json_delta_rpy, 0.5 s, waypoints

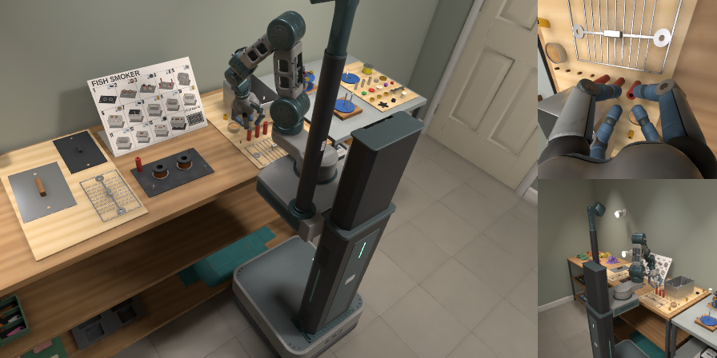R 453 6 99, 3 -30 -95, 64 74 -22, 33, tips 0 -26 157, 26 0 157, 0 26 157, -26 0 158. Base. Camera -636 827 1063, 55 -48 -68, -59 -80 9

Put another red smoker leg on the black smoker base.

{"arm": {"position": {"x": 1.5, "y": 1.0, "z": -34.1}, "rotation": {"roll": -0.2, "pitch": 0.0, "yaw": 0.4}, "thumb": {"thumb_x": 0.0, "thumb_y": -0.1, "thumb_z": 0.0}, "index": {"index_x": 0.8, "index_y": 0.0, "index_z": 0.1}, "middle": {"middle_x": 0.0, "middle_y": 0.1, "middle_z": 0.0}}}
